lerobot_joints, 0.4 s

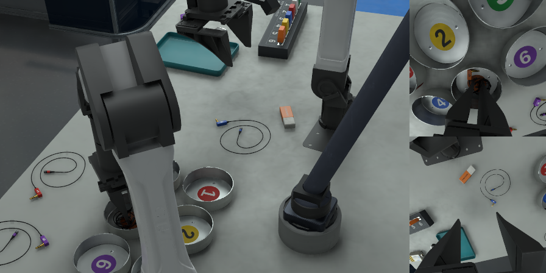R joints 12 -2 102 85 89 12, 251 -249 146, -9 -1 -100, 1 100 -1, 75. L joints 41 18 109 54 90 5, 274 113 14, -1 2 -100, 59 81 0, 13. Camera -230 690 781, 40 -67 -62, -87 -48 -5
{"right_j1.pos": 11.7, "right_j2.pos": -2.2, "right_j3.pos": 102.3, "right_j4.pos": 85.0, "right_j5.pos": 89.4, "right_j6.pos": 12.4, "right_grip.pos": 100, "left_j1.pos": 40.6, "left_j2.pos": 18.0, "left_j3.pos": 108.9, "left_j4.pos": 54.3, "left_j5.pos": 90.2, "left_j6.pos": 4.6, "left_grip.pos": 17}

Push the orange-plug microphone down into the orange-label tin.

{"right_j1.pos": 11.7, "right_j2.pos": -2.2, "right_j3.pos": 102.3, "right_j4.pos": 85.0, "right_j5.pos": 89.4, "right_j6.pos": 12.4, "right_grip.pos": 100, "left_j1.pos": 40.5, "left_j2.pos": 18.0, "left_j3.pos": 108.9, "left_j4.pos": 54.3, "left_j5.pos": 90.2, "left_j6.pos": 4.6, "left_grip.pos": 17}
